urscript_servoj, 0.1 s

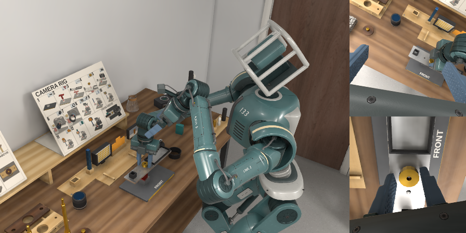R joints 66 2 -62 74 -123 105 167, 496 28 117, 2 2 -100, -96 27 -1, 36. L joints 96 51 -50 120 83 -102 -130, 446 193 426, 62 -16 -77, -25 -97 1, 110. Torso joints 336. Base. Camera 385 1238 1120, 0 -85 -53, -100 -3 5
servoj([1.1432, 0.0343, -1.0853, 1.2903, -2.1423, 1.8329, 2.9065]) # right
rq_move(172) # right
servoj([1.6699, 0.8890, -0.8741, 2.0866, 1.4434, -1.7877, -2.2753]) # left
rq_move(0) # left
set_torso([0.336])
set_base([0.000, 0.000, 0.0000])

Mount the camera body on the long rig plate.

servoj([1.1512, 0.0410, -1.1049, 1.2972, -2.1302, 1.8205, 2.8043]) # right
rq_move(158) # right
set_base([0.000, 0.000, -0.0003])
